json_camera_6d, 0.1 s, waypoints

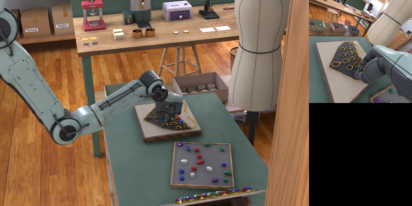R 46 61 1773, -5 82 57, 69 -39 62, 3, tips 21 40 149, 22 71 150, 8 52 84, -13 49 75. Camera 993, -3 -87 -49
{"arm": {"position": [0.046, 0.061, 1.773], "rotation": [-0.727, -0.421, 0.543, 0.685, -0.389, 0.616], "gripper": 0.003, "thumb": [0.021, 0.040, 0.149], "index": [0.022, 0.071, 0.150], "middle": [0.008, 0.052, 0.084], "ring": [-0.013, 0.049, 0.075]}}

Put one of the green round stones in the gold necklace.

{"arm": {"position": [0.046, 0.063, 1.774], "rotation": [-0.727, -0.422, 0.542, 0.685, -0.389, 0.616], "gripper": 0.000, "thumb": [0.021, 0.043, 0.148], "index": [0.022, 0.068, 0.149], "middle": [0.008, 0.052, 0.084], "ring": [-0.013, 0.049, 0.076]}}
